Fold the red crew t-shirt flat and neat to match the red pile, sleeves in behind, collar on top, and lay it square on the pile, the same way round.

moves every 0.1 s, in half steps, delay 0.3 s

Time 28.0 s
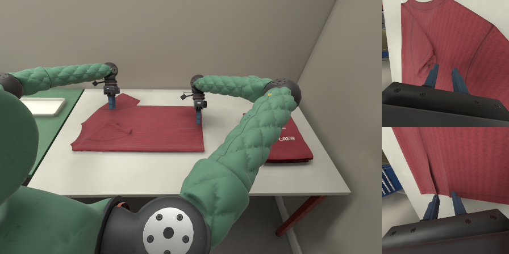C546 R515692451502587450497550587030e577594378 L390692477502587450497550587032e333606394

R497496570527500501500 L502496564529500502500e554508515
R498494569527500501500 L500498563527500501500e556512515
R501494568529500502500 L501494566529500502500e558512513
R501496568530500500500 L502498564529500502500
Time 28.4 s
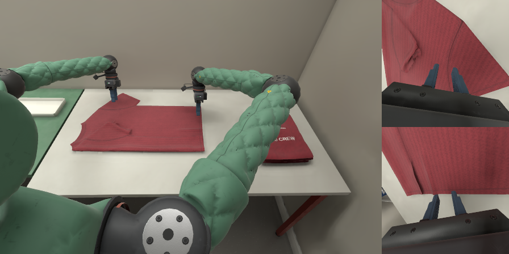C546 R515691464501594466497534594030e575592379 L390691489501594466496534594032e337604396

R499498567528500499500 L499496564529500502500
R500496560524500501500 L499498557526500499500
R498496549520498500500 L501498546520500500500
R498496536517500500500 L499498532516500499500
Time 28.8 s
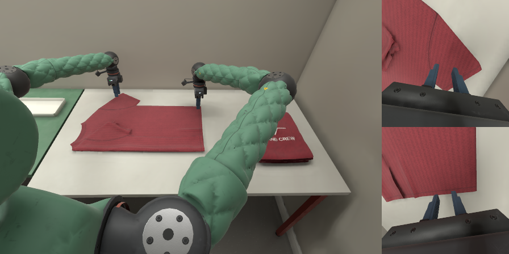C546 R516691479500599485497515599030e572592381 L391691504500599485496515599032e342603397

R498496523512500501500 L498498519510500500500
L496496509507500500500
R499496502503500500500
hold
